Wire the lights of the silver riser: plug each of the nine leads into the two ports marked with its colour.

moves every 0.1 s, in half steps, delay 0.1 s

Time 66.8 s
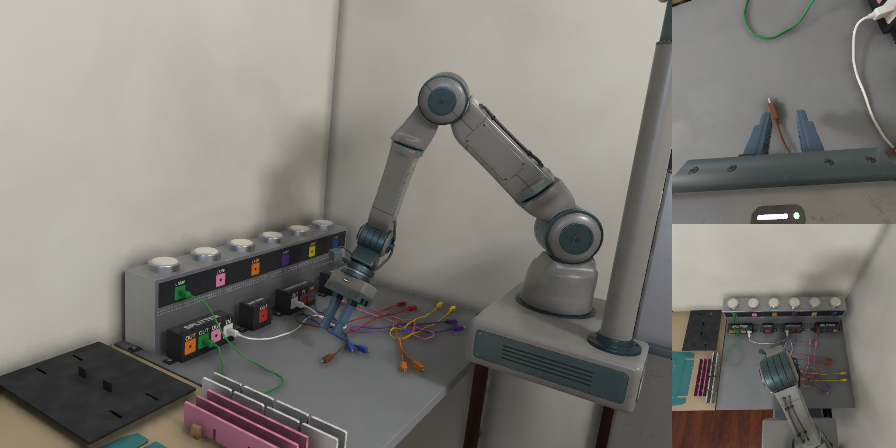C512 R507627545463587466432500573030e554494546

R504552473500468500500
R503550479500476500500
R501542487500488500500
R499526496
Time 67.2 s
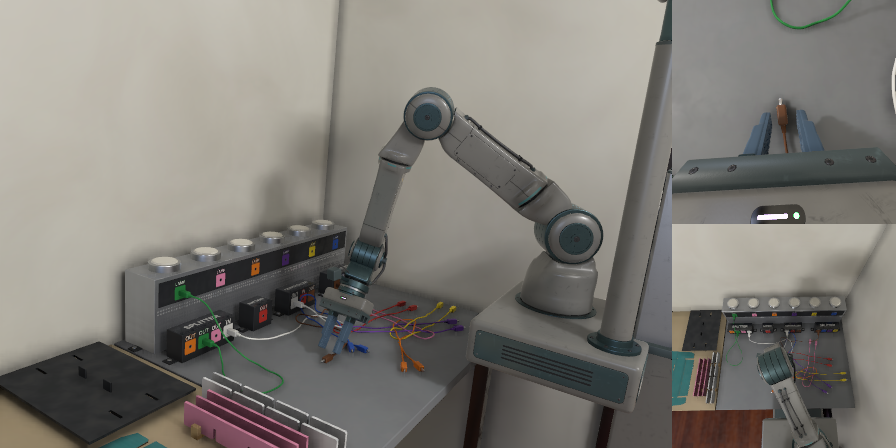C512 R507637540471586459419500558030e548503546

R499514498500500500470
hold
hold
hold
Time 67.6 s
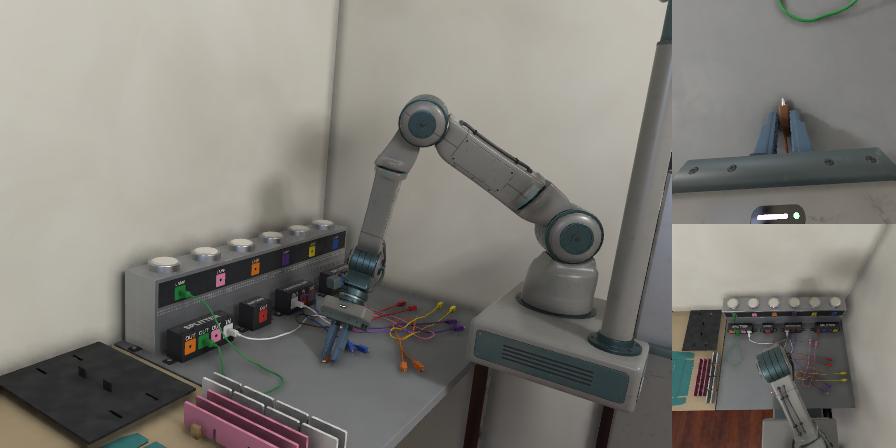C512 R508640539472586458418501557012e546506547

hold
R497494502
R498480504501502502500
R499454513500510500500
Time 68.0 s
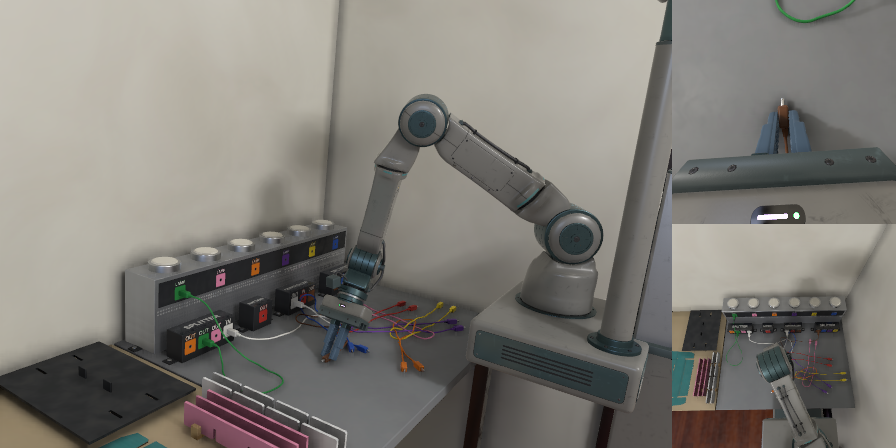C512 R507640540472586459418500557012e546506547

R502432528500522500500
R504422548500538500500
R503424565499552498500
R502434578499560498500
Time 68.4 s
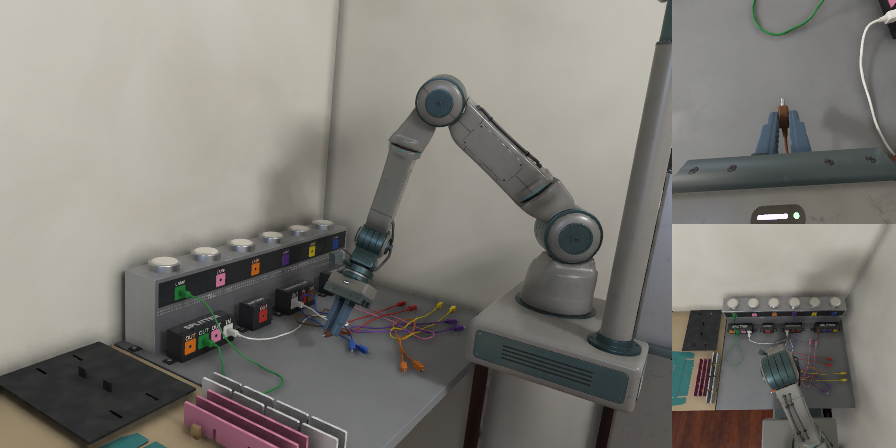C512 R508626547463587466431500573012e554495547

R501448584500564500500
R500464589500564500500
R502476593500564500500
R501488598500566500500
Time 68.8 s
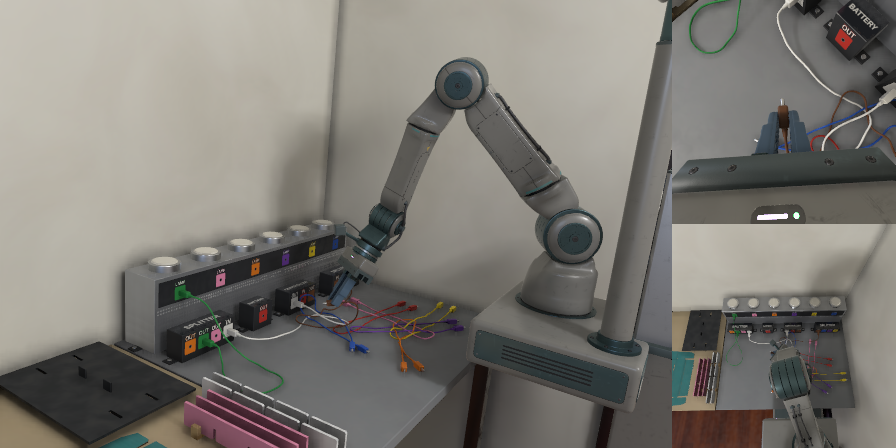C512 R508616565452587485471500596012e564485549

R503498601500566500500
R504512606500564500500
R507526606500560500500
R507544599500556500500
